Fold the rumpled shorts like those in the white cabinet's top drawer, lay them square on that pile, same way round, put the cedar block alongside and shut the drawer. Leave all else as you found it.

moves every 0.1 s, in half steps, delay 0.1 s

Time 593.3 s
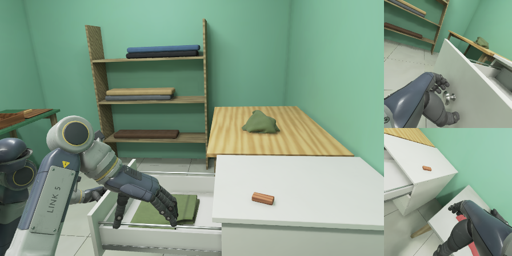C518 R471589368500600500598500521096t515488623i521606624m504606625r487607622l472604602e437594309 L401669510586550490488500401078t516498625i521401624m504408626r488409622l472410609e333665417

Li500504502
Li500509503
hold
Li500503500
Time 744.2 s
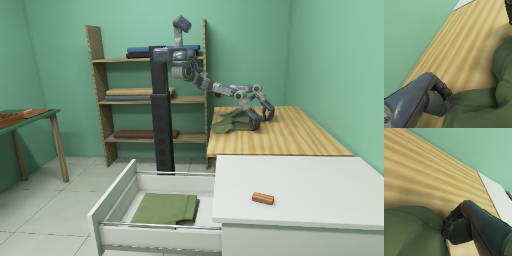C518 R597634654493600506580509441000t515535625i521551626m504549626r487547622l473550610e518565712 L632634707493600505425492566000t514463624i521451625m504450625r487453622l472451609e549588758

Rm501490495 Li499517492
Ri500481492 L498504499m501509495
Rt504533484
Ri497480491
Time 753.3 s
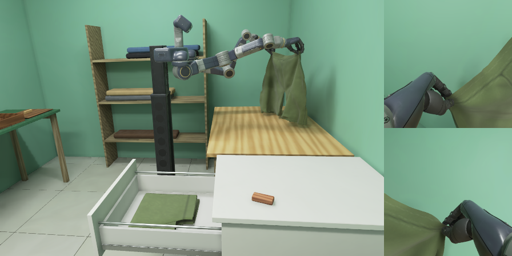C518 R667514670568571519568429518000t516538624i521552626m502547625r487547622l473549610e549522684 L647516746546589504412546492000t515462624i521451625m506449626r487453622l472451609e568549768

R526486511501494491500 L505476512500494496500
R522488510502496492500 L504480509500494496500
R517490507502496492500 L504482509500496496500
R510492506 L501488505
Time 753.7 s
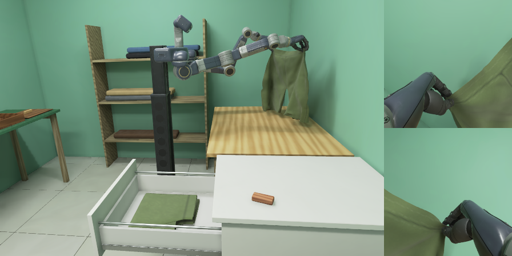C518 R675511674572566523563425520000t516538624i521552626m502547625r487547622l473549610e552521673 L649511749549587507414549488000t515462624i521451625m506449626r487453622l472451609e568545768

R507494504500498496500 L500490504501498498500
hold
hold
hold
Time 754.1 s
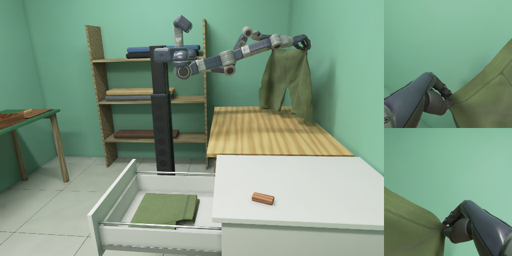C518 R678510674573564524561423521000t516538624i521552626m502547625r487547622l473549610e553521671 L650510750549587507414550488000t515462624i521451625m506449626r487453622l472451609e568544768

hold
R494498499
R492498498 L495496497
hold
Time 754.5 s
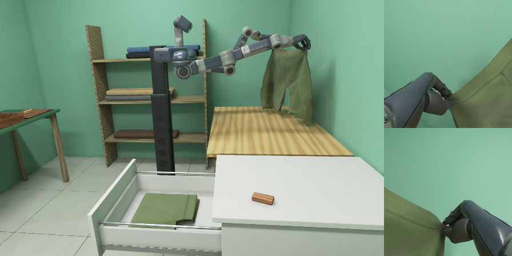C518 R677510674573564524560423520000t516538624i521552626m502547625r487547622l473549610e553521671 L650510750549587507414550488000t515462624i521451625m506449626r487453622l472451609e568544768

L494496499
hold
R494498499
hold
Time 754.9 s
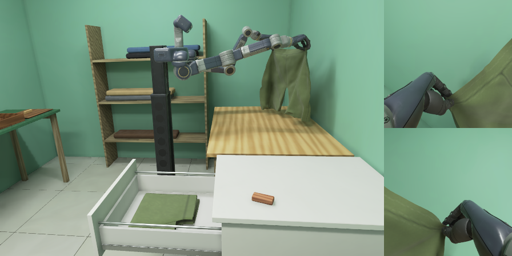C518 R677510674573564524560423520000t516538624i521552626m502547625r487547622l473549610e553521671 L650510750549587507414550488000t515462624i521451625m506449626r487453622l472451609e568544768

hold
hold
hold
hold
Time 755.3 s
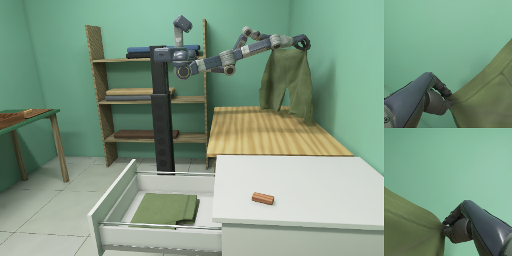C518 R677510674573564524560423520000t516538624i521552626m502547625r487547622l473549610e553521671 L650510750549587507414550488000t515462624i521451625m506449626r487453622l472451609e568544768

hold
hold
hold
hold
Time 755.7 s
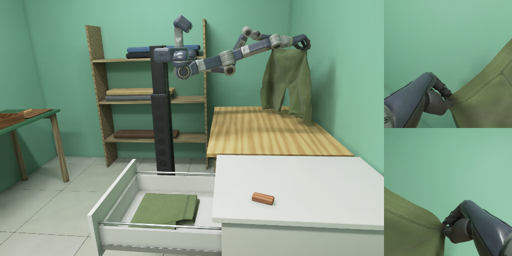C518 R677510674573564524560423520000t516538624i521552626m502547625r487547622l473549610e553521671 L650510750549587507414550488000t515462624i521451625m506449626r487453622l472451609e568544768

hold
hold
hold
hold
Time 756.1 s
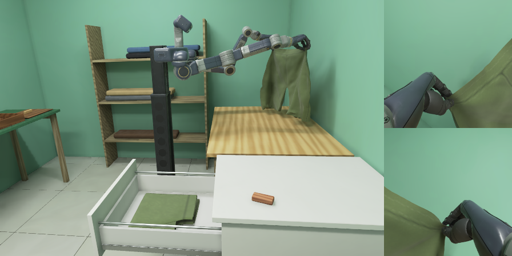C518 R677510674573564524560423520000t516538624i521552626m502547625r487547622l473549610e553521671 L650510750549587507414550488000t515462624i521451625m506449626r487453622l472451609e568544768

hold
hold
hold
hold
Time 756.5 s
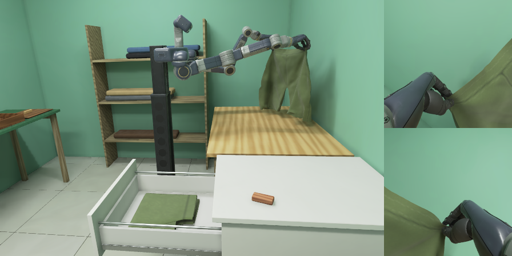C518 R677510674573564524560423520000t516538624i521552626m502547625r487547622l473549610e553521671 L650510750549587507414550488000t515462624i521451625m506449626r487453622l472451609e568544768

hold
hold
hold
hold
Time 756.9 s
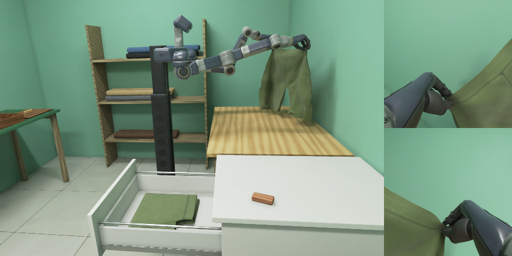C518 R677510674573564524560423520000t516538624i521552626m502547625r487547622l473549610e553521671 L650510750549587507414550488000t515462624i521451625m506449626r487453622l472451609e568544768

hold
hold
hold
hold
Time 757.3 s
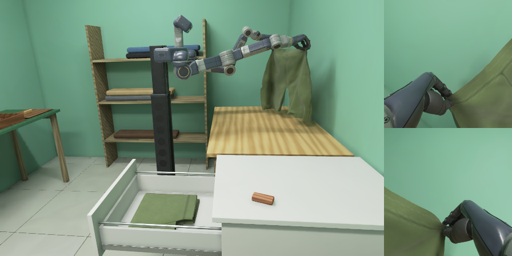C518 R677510674573564524560423520000t516538624i521552626m502547625r487547622l473549610e553521671 L650510750549587507414550488000t515462624i521451625m506449626r487453622l472451609e568544768

hold
hold
R490504497499500502500 L492504498
R484512495 L486512496499500502500
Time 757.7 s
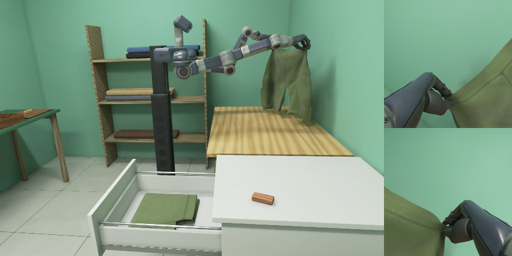C518 R677510674573564524561423521000t516538624i521552626m502547625r487547622l473549610e553521672 L650510750549587507414550488000t515462624i521451625m506449626r487453622l472451609e568545768

R479518492500500504500e496502519 L482520494e499514509
R475524490499500506500 L476524493500500504500e496520507
R469528489498500508500 L470530492500500504500
R462534485497500510500 L463534488500500504500
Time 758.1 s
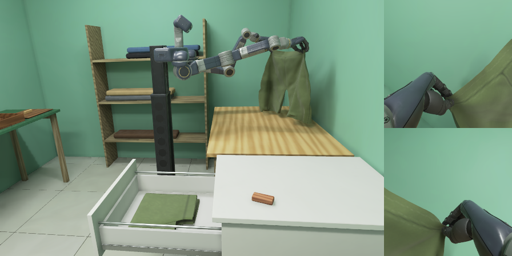C518 R673515673571567524563426521000t516538624i521552626m502547625r487547622l473549610e551522678 L646515749547588507413548487000t515462624i521451625m506449626r487453622l472451609e567550769

R454532480496502511500 L453534485500502507500
R446530478495502516500 L444530481499502509500
R440526477494500518500 L439526478499502509500
R435522476494498518500e491496520 L433522475499504509500
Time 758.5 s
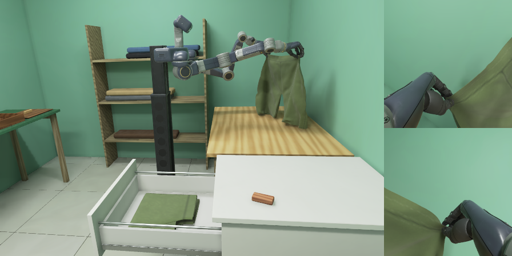C518 R663523669564574521571433523000t516538624i521552626m502547625r487547622l473549610e548524686 L636523745543590506411544488000t515462624i521451625m506449626r487453622l472451609e566556769

R433518475494500518500e488492521 L432520474499504509500
R432518474494500518500e490494517 L432520474498504511500
R435520476493500519500e492498514 L436522475498504511500
R440522477493500519500e495498509 L440524477499504509500e497508498
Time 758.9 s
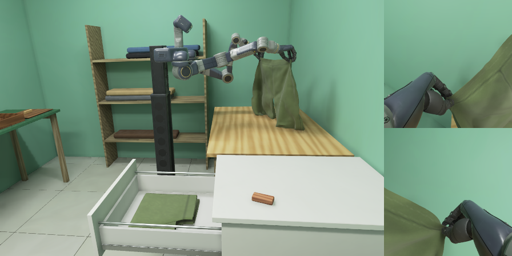C518 R649528663554582518578443525000t516538624i521552626m502547625r487547622l473549610e545523692 L621528740538593504408538490000t515462624i521451625m506449626r487453622l472451609e565560767

R445528480494500518500e496502507 L444526477499504509500e496490544
R448532482495500516500 L449530480499502509500e493462593
R449536484496498514500 L451536485498502511500e488454592
R450540483495498513500 L451542485499502513500e487464571
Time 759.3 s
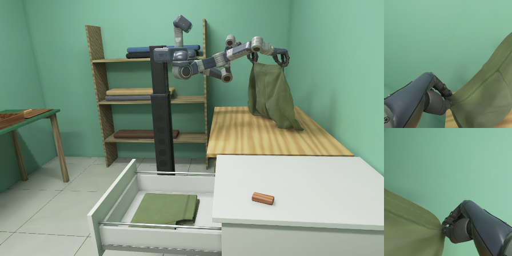C518 R637535659543589514585454527000t516538624i521552626m502547625r487547622l473549610e543525695 L610535735532595503406532492000t515462624i521451625m506449626r487453622l472451609e563555781

R453542482495500513500 L450544483500502512500e487476550
R455546481496500514500 L453546482498502511500e487486539
R455550481496500514500 L455550481498504511500e487494530
R457552482495500513500 L457552482498504511500e487496530
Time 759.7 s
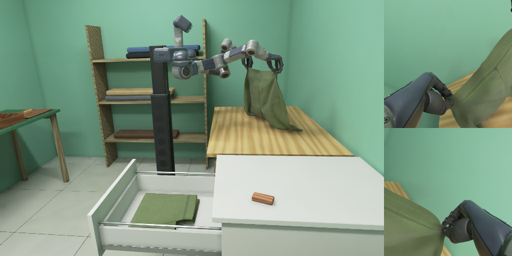C518 R627545656535593512589464529000t516538624i521552626m502547625r487547622l473549610e542528697 L599545732525597502403525494000t515462624i521451625m506449626r487453622l472451609e560551790

R458554485495500513500 L458554485498502511500e487494530
R460558486496500514500 L460556486499502509500e488492525
R462562485496500514500 L461560484499504509500e487490527
R465562484495500513500 L462562485498504511500e486486524
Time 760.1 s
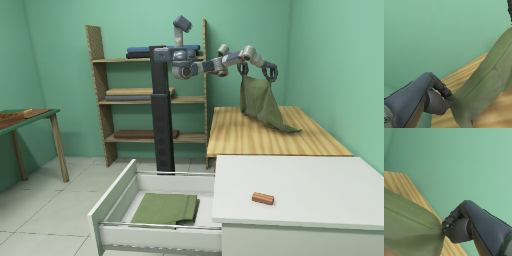C518 R618558652525596509592473530000t516538624i521552626m502547625r487547622l473549610e541534699 L590558728518598501402518496000t515462624i521451625m506449626r487453622l472451609e558549796

R469558489496500511500 L468558488499502509500e488480525
R474552492497500510500 L474552489500502507500e491474520
R479544492497500510500 L479544492500502507500e493476517
R483536493498498508500 L485536494499502506500e493480512
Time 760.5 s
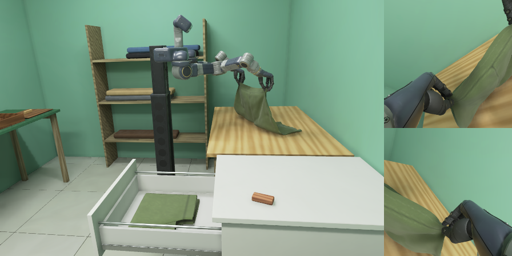C518 R612571650517598506594482530000t516538624i521552626m502547625r487547622l473549610e541540700 L584571726512599501401512497000t515461624i521451625m506449626r487453622l472451609e555544800

R487528495499500506500 L487528495500500504500e497492510
R491520495 L490520497501500503500
R495510497499500502500
L497502498
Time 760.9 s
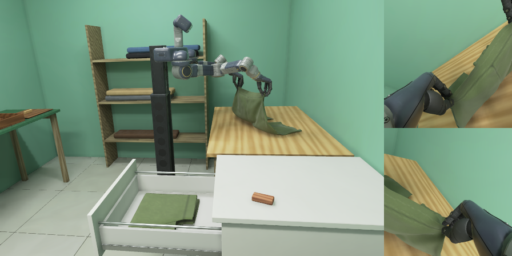C518 R610577649513599505594486531000t516538624i521552626m502547625r487547622l473549610e541542700 L582577725509600500400509498000t515461624i521451625m506449626r487453622l472451609e555543801

L497498498
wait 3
R498498499 L498498499
R500498500 L500498500
hold
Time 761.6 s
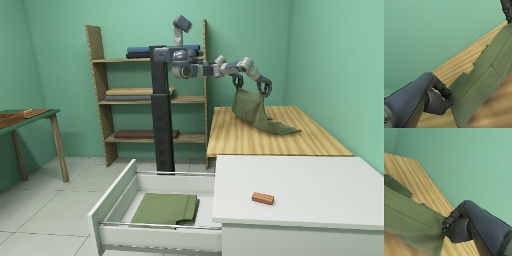C518 R610577649513599504594486531000t516538624i521552626m502547625r487547622l473549610e541542699 L582577725509600500400509498000t515461624i521451625m506449626r487453622l472451609e555544801

hold
hold
hold
B496498500
B485492500
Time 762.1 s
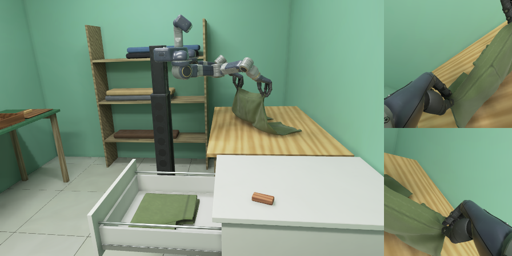C518 R610577649513599504594486531000t516538624i521552626m502547625r487547622l473549610e540542699 L582577725509600500400509498000t515461624i521451625m506449626r487453622l472451609e554544801

L495498497500500500500 B472485501
B462480501
B458478501
B461480500
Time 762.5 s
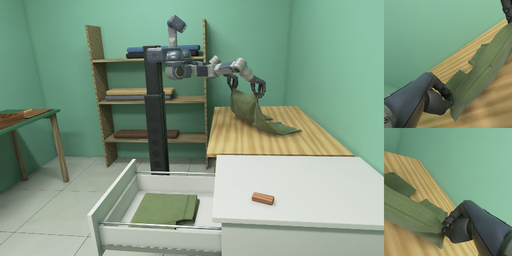C518 R593577643513599504594486531000t516538624i521552626m502547625r487547622l473549610e524542694 L565577719509600500400509498000t515461624i521451625m506449626r487453622l472451609e539544795

B471485500
B486493500
hold
hold
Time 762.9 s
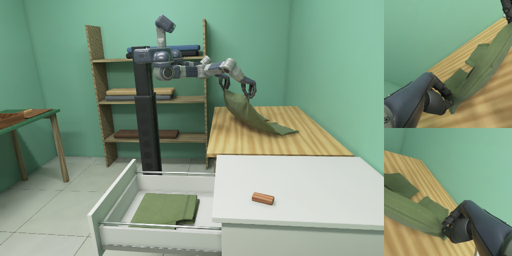C518 R585577640513599505594486531000t516538624i521552626m502547625r487547622l473549610e516542690 L557577716509600500400509498000t515461624i521451625m506448626r487453622l472451609e530544792

hold
hold
hold
hold
